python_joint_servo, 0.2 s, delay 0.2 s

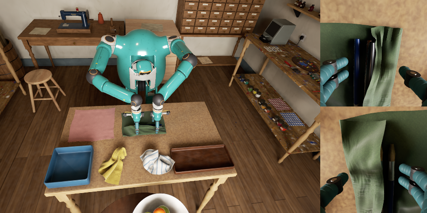R joints 82 33 -76 77 83 -81 -119, 505 -62 37, 0 0 -100, -100 0 0, 84, tips 0 -51 145, 12 50 147, -12 50 147. L joints 105 31 -114 77 -66 55 57, 506 62 37, 0 -2 -100, 100 1 0, 84, tips 0 51 146, 12 -50 147, -12 -50 147. Torso joints 486. Base. Camera 1316 -81 1000, -71 14 -69, 13 99 7
right.servo_j([1.439, 0.575, -1.331, 1.346, 1.442, -1.415, -2.075])
right.gripper.move(0.084)
right.move_thumb(0.000, -0.051, 0.145)
right.move_index(0.012, 0.050, 0.147)
right.move_middle(-0.012, 0.050, 0.147)
left.servo_j([1.835, 0.547, -1.990, 1.349, -1.152, 0.961, 0.993])
left.gripper.move(0.084)
left.move_thumb(0.000, 0.051, 0.146)
left.move_index(0.012, -0.050, 0.147)
left.move_middle(-0.012, -0.050, 0.147)
torso.move(0.486)
base.move(0.000, 0.000, 0.000)

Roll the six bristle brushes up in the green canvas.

right.servo_j([1.417, 0.561, -1.340, 1.329, 1.423, -1.393, -2.082])
right.gripper.move(0.083)
right.move_index(0.012, 0.049, 0.147)
left.servo_j([1.807, 0.530, -1.998, 1.330, -1.165, 0.941, 0.993])
left.gripper.move(0.083)
left.move_thumb(0.000, 0.050, 0.146)
left.move_middle(-0.012, -0.050, 0.146)
